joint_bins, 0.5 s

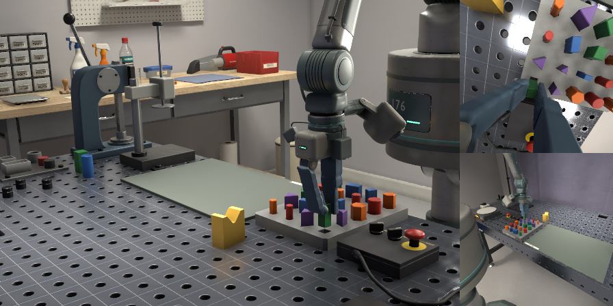R joints -24 62 91 1 29 -80, 558 241 69, -3 -1 -100, -97 -23 3, 15. Torso joints 404. Base. Camera 1148 1090 425, -41 -88 -24, -90 43 -4

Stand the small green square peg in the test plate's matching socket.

129 128 128 128 128 127 0 128 128 128 128
